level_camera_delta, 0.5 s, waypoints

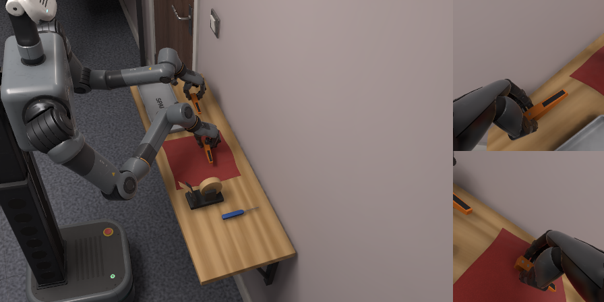R 24 1351 1248, 0 100 0, 97 0 24, 18, tips 17 28 123, 25 63 125, 6 63 125, -14 42 56. L -36 1320 1483, 0 100 0, -95 0 -30, 18, tips 17 -28 123, 25 -63 125, 6 -63 125, -13 -42 57. Base. Camera 2254, 6 74 67, 100 -7 0

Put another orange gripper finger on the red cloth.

R475512526501489500485t501512497i499493498m500494498r500500500 L499500498500497500486t501489497i499506499m500506498r500501500 B500500500
